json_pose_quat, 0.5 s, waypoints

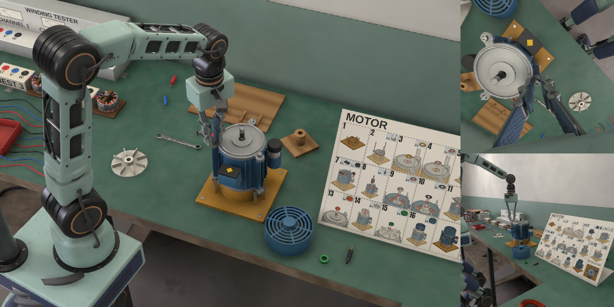R 400 -112 208, 0 0 -100, -91 42 0, 16. Camera -557 -752 1358, 58 36 -73, 51 -86 -2
{"arm": {"position": [0.400, -0.112, 0.208], "rotation": [0.001, 0.540, -0.842, 0.000], "gripper": 0.016}}

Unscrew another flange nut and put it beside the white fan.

{"arm": {"rotation": [0.001, 0.363, -0.932, 0.000], "gripper": 0.000}}
